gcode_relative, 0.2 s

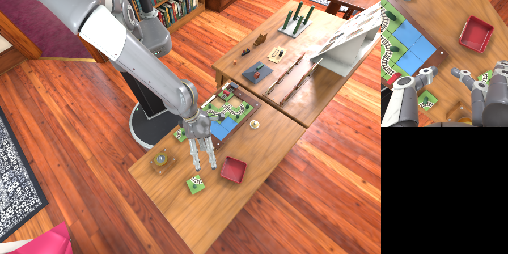R 594 97 81, 21 20 -96, 84 -54 8, 30, tips 0 -28 176, 30 120 161, 0 26 178, -30 124 157. Base. Camera 835 -42 753, -43 14 -89, 47 88 -9

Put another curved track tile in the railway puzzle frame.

G91 G1 X28.4 Y-35.8 Z-1.6 A0.1 B-0.4 C1.0 S30.3
M100 (index) 0.0 -0.6 1.0
